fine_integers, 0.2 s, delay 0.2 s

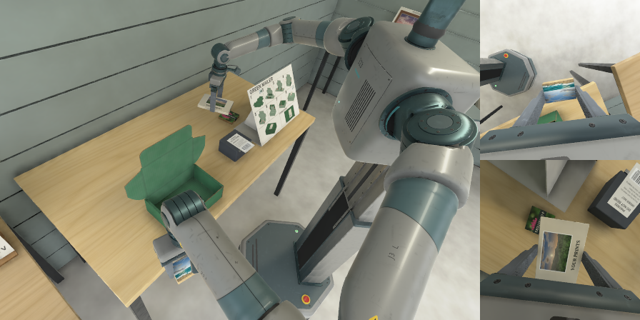R 520 -497 139, 1 -1 -100, 21 98 -1, 109. L 533 347 213, 0 1 -100, 82 58 0, 74. Base. Camera 483 604 910, -9 -68 -73, -99 -2 14
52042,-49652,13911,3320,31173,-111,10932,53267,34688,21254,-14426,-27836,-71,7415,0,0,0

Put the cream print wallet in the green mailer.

49006,-40426,15639,-2082,31331,58,9776,53284,34706,21240,-14429,-27841,-57,6312,7,-13,3
